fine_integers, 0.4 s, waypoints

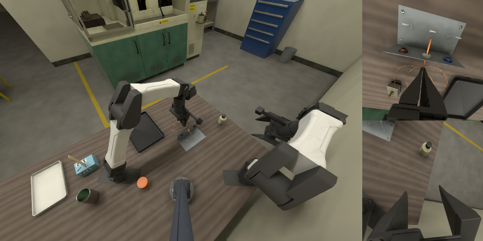R 245 -340 161, 48 15 -86, 84 -38 40, 75. L 324 -10 56, 2 1 -100, -64 77 0, 4. Camera -86 1 638, 61 1 -80, 2 -100 0
24470,-34035,16115,23730,16525,7459,7500,32423,-1042,5604,-10565,29384,63,381

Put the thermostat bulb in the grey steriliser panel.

24483,-34028,16116,23721,16541,7466,7500,32144,-1372,5617,-10641,29372,51,5
